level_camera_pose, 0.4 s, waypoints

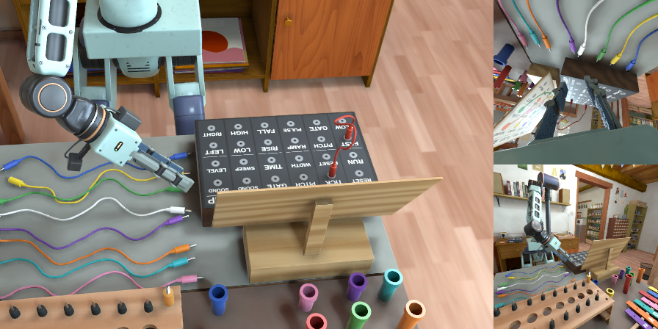R -92 822 671, 69 73 5, -43 35 84, 42. Base. Camera 933, 4 76 65, 100 -5 0
R477705418569573505457535584042 B500500500

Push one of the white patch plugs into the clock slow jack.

R471715417581558500493511599042
